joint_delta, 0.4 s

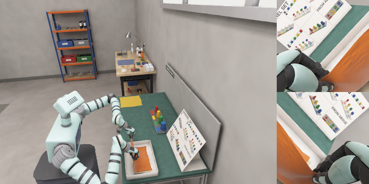R joints 56 42 -33 123 86 -134 110, 490 -137 146, 0 -1 -100, 100 0 0, 0, tips 12 33 106, 18 41 105, 3 42 105. L joints 93 53 -78 120 85 -99 122, 490 81 145, 0 0 -100, -100 0 0, 0, tips 13 -32 105, 20 -39 105, 4 -39 106. Torso joints 224. Base. Camera 457 -1069 1131, 8 89 -45, 99 -11 -4

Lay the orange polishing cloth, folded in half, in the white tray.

R471496493514463520488500t502514495i498491496m501496498 L486496487524478492532501t500488496i497508496m500505497 B500500500
